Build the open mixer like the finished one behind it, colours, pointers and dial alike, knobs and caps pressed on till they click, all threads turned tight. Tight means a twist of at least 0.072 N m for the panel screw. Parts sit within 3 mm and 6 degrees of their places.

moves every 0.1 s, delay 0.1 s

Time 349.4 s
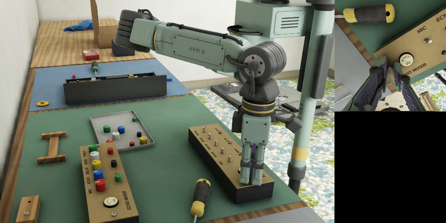C523 R545603412500600500514500599012e480542475

R500497497500447500500
R501499497500443500500e498518492
R501500497499443500500
R502500498500443500500
R503500498500442501500e500516491
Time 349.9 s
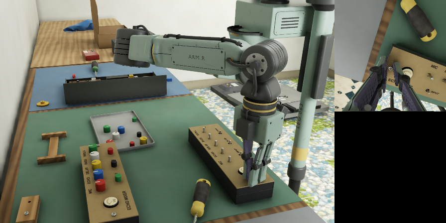C523 R546603411500600500423500564012e479552471

R503500498500442500500
R503500500500442500500e501513493
R503500500500441500500e501498498
R503500501500442500500e501496499
R503500501500443500500
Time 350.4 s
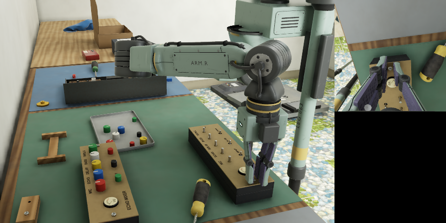C523 R548603411500600500407500464012e479556468

R503501502500443500500e501499499
R502500502500442500500e500496501
R501499503500443500500e499504500
R501500503500441500500e499498502
R500501503500443500500e499497503
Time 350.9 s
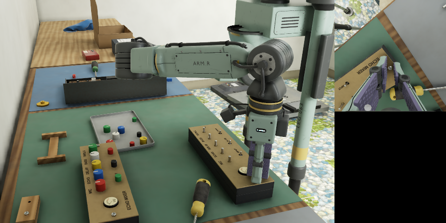C523 R549603412500600500488500401012e479556468

R500500503500444500500e499503501
R499501503500445500500e499498503
R499503502500452500500e498498504
R499503502500464500487
R499503501500479500500
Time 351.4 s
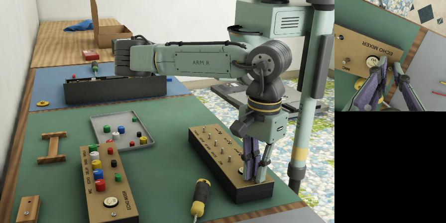C523 R548604413500600500570500429011e479557469

hold
R500501500500499500500
hold
hold
R500500499500503500500
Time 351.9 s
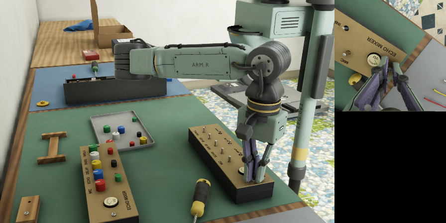C523 R548604413500600500575500434007e479558469

R501500499500514500500
R501500498500527500500e500491502
R501501498500540500500
R501501497500549500500e502485502
R501501497500553500500
